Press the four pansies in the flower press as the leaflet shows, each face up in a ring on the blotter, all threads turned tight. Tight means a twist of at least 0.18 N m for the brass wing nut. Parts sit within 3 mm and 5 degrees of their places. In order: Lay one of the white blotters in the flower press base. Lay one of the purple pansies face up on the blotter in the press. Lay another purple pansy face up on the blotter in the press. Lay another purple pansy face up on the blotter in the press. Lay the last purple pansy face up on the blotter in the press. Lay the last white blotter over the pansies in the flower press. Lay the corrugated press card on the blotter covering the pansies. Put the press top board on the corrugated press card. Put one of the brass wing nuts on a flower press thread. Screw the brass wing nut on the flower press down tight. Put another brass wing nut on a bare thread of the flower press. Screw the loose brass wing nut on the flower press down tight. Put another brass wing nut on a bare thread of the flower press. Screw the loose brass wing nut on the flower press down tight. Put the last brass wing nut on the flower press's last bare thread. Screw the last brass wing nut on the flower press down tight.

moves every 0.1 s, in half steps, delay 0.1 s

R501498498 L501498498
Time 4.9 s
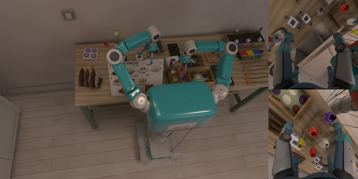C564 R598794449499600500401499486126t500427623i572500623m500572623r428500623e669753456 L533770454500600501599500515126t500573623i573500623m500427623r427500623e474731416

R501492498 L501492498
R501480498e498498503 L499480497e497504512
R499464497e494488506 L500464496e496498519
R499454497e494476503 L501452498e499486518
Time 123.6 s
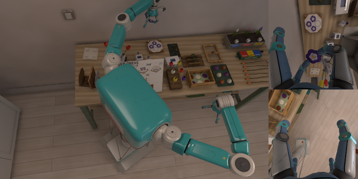C564 R632760345528594520487524404126t500420619i580500619m500580619r420500619e619714262 L542766532500600500578499437033t500523611i589500614m500477611r410500614e489728485

B498484457
B497482471
L494498501 B497481483
R496496499
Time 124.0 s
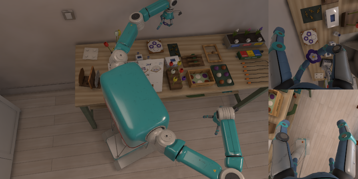C564 R631760329530594516474524407126t500420619i580500619m500580619r420500619e606714249 L568766527500600499569500427033t500523611i589500614m500477611r410500614e508728488

hold
L496496500
hold
hold
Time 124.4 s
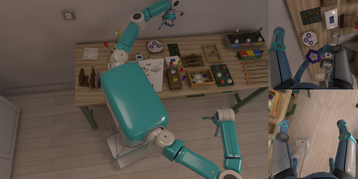C564 R631760328531594515472524407126t500420619i580500619m500580619r420500619e605714248 L570766526500600500567499426033t500523611i589500614m500477611r410500614e510728488

hold
hold
L496524500500486500500 B500500500
L492550501500468500500
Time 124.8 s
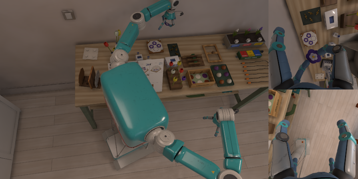C564 R631760328531594515472524407126t500420619i580500619m500580619r420500619e605714248 L570767526500600500568499427033t500523611i589500614m500477611r410500614e510728488

L493570505500444500500
R496496498 L490572501500424500500
R493494493 L486572496500414500500
R496496496 L488574499502412500500
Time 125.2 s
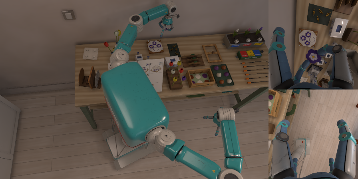C564 R631760328531594515473524407126t500420619i580500619m500580619r420500619e606714248 L568782527500600499594500466033t500523611i589500614m500477611r410500614e507735490

L490578501502410500500
L490578501500408500500
L486574498500408500500
R496498500 L480572498500408500500
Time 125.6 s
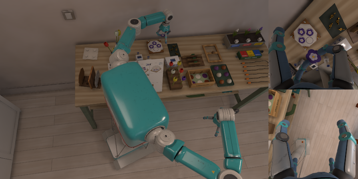C564 R631760328531594515472524407126t500420619i580500619m500580619r420500619e605714247 L566802527500600500591500541033t500523611i589500614m500477611r410500614e503745490

L478574498500408500500
L482576498500408502500
L482574496500408502500
L481574494502410500500
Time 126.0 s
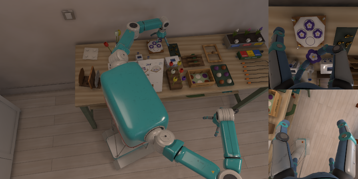C564 R631760328531594515472524407126t500420619i580500619m500580619r420500619e605714248 L562817527500600499552501586033t500523611i589500614m500477611r410500614e502751489

L481574494502412500500
L487572494500416500500
L492564497500434500500
L496550498502458500500
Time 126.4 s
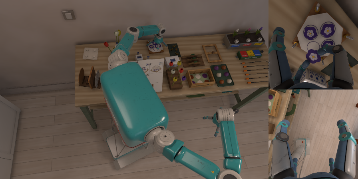C564 R631760328531594515472524407126t500420619i580500619m500580619r420500619e605714248 L559835526500600500486500599033t500523611i589500614m500477611r410500614e502761487

L498528498502480500500
L498506500500494500500
hold
hold
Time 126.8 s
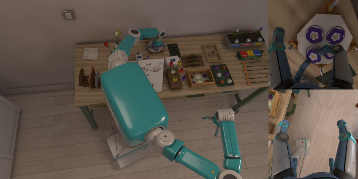C564 R631760328531594515472524407126t500420619i580500619m500580619r420500619e605714248 L559839526500600500477500597033t500523611i589500614m500477611r410500614e503763485

hold
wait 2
L498496500
hold
hold
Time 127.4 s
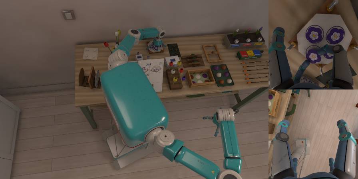C564 R631760328531594515472524407126t500420619i580500619m500580619r420500619e605714248 L559839526500600500477500597033t500523611i589500614m500477611r410500614e503763486

L498512500500502500500
L498524502500504500500t500499500m500502499r498500499
L498518502t500499500m500501500r499500500
Lt500501500m500499500
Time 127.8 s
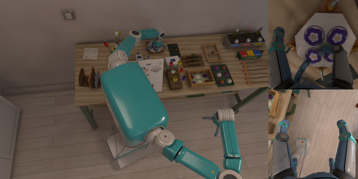C564 R631760328531594515472524407126t500420619i580500619m500580619r420500619e605714248 L559843526500600500479500598033t500523611i589500614m500477611r409500613e505765484

Lt500503500m500497500
Lt500504500m500496500
Lt500505500i504500498m500494500r497500497
Li505500496r496500496
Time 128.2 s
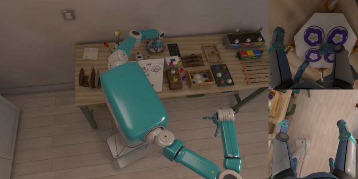C564 R631760328531594515472524407126t500420619i580500619m500580619r420500619e605714248 L559843526500600500479500598041t500527611i590500613m500474611r410500614e505765484

Li505500496r494500495
Lr493500494
Li502500498
Li502500498r497500497
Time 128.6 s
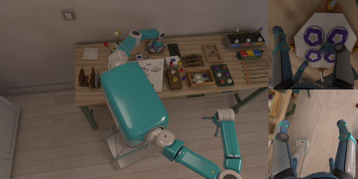C564 R631760328531594515472524407126t500420619i580500619m500580619r420500619e605714248 L559843526500600500479500598046t500529611i592500612m500471611r406500611e505765484

Li502500498r498500498
Li502500498r498500498
L498494498r497500497
L498482498
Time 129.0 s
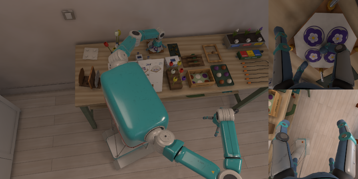C564 R631760328531594515472524407126t500420619i580500619m500580619r420500619e605714248 L559843526500600500479500598046t500529611i590500614m500471611r406500610e505765484

L498468500
L500462500
L500466500
L498480498
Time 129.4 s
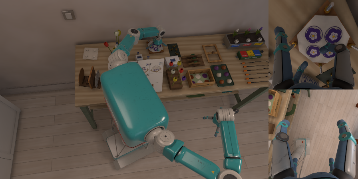C564 R631760328531594515472524407126t500420619i580500619m500580619r420500619e605714248 L559837526500600500479500598046t500529611i590500614m500471611r406500610e503762486

hold
hold
hold
hold
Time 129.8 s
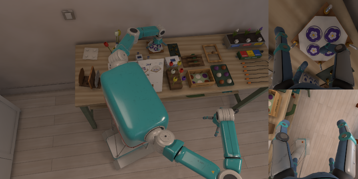C564 R631760328531594515472524407126t500420619i580500619m500580619r420500619e605714248 L559835526500600500479500598046t500529611i590500614m500471611r406500610e502761487

hold
hold
hold
Lt500502502m500498502
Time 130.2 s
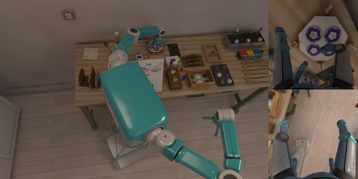C564 R631760328531594515472524407126t500420619i580500619m500580619r420500619e605714248 L559835526500600500479500598046t500529611i590500614m500471611r406500610e501761487

Lt500511508m500489508
Lt500526513m500474513
Lt500534510m500467510
Lt500528504m500472504
